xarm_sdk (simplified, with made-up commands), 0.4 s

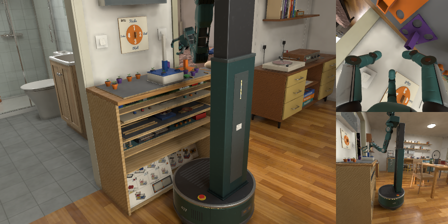R 561 -221 1000, 79 5 -61, -16 98 -14, 56, tips 0 -37 152, 31 18 153, -31 18 152. Base. Camera -976 1150 1307, 72 -59 -37, -65 -76 -4
arm.set_servo_cartesian([560.6, -221.3, 1000.4, -167.5, 51.0, -160.7])
arm.set_gripper_position(320)
arm.move_thumb(0.0, -36.5, 152.5)
arm.move_index(31.2, 18.0, 152.7)
arm.move_middle(-31.1, 18.0, 152.4)
base.move(0.0, 0.0, 0.0)

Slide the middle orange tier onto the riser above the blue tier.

arm.set_servo_cartesian([559.9, -297.3, 957.6, -178.7, 61.3, -178.8])
arm.set_gripper_position(321)
arm.move_thumb(0.0, -35.8, 152.4)
arm.move_index(31.4, 17.8, 152.6)
arm.move_middle(-31.1, 18.2, 152.3)
